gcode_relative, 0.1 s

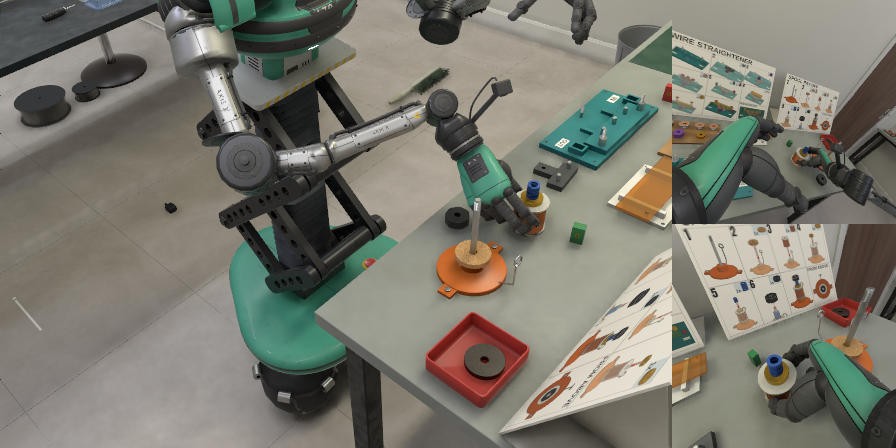R 597 -14 34, 47 44 -76, 68 -73 0, 46, tips 15 17 124, 23 78 125, 6 78 125, -10 40 65, -21 39 58. L 465 203 245, 6 -87 -49, -100 -5 -4, 96, tips 15 12 123, 21 -106 124, 4 -106 125, -13 -107 122, -28 -104 102. Camera 995 -793 779, -55 49 -67, 71 70 -7

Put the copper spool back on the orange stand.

T1 G91 G1 X0.0 Y0.0 Z0.0 A0.0 B0.0 C0.0 S29.4
T1 M100 (thumb) 0.0 1.7 -0.3
T1 M100 (index) 0.0 -2.3 -0.3
T1 M100 (middle) -0.1 -1.9 -0.3
T1 M100 (ring) 0.0 0.0 -1.7
